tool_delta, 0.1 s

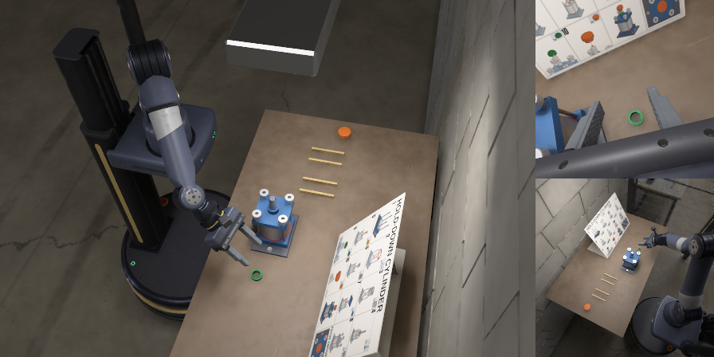R -107 1211 712, 65 69 -32, -44 0 -90, 58. Base. Camera 1345, -4 78 62, 100 5 0

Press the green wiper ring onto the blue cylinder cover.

R480502517500500501500 B500500500
